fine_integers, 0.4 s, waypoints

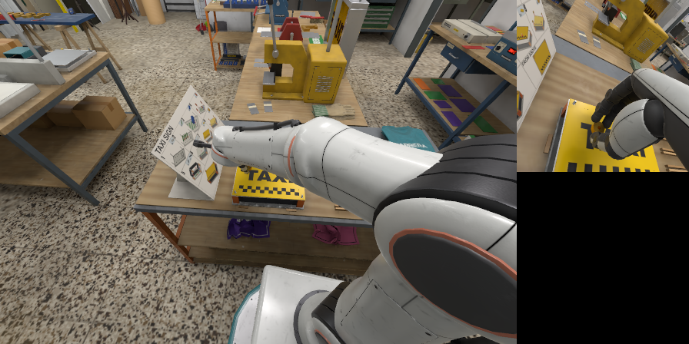R 495 308 139, 8 2 -100, 98 -18 8, 16, tips 20 44 177, 34 81 178, 8 82 177, -14 61 79, -31 59 72. Base. Head 11 51. Camera 16 173 708, 62 12 -78, 20 -98 0
49536,30755,13933,23824,19878,1236,1571,2017,4444,17701,3422,8092,17822,843,8197,17735,-1422,6103,7923,-3096,5903,7224,0,0,0,2002,8874

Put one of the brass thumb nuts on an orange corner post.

41390,33184,13933,22763,21270,1102,137,2299,6290,17188,3235,7246,17523,818,7601,17486,-1443,6144,7854,-3019,5857,7292,-8,25,-1,1892,8866
